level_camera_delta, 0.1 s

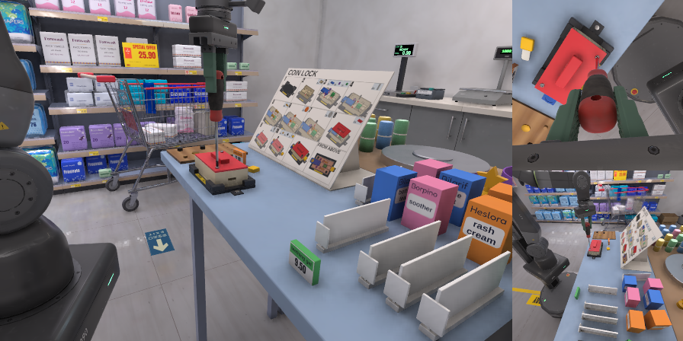R -80 39 622, 1 100 -1, -35 0 -94, 31. Base. Camera 266, 1 33 94, 100 -3 0

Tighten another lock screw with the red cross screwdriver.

R500505499500501500469 B500500500
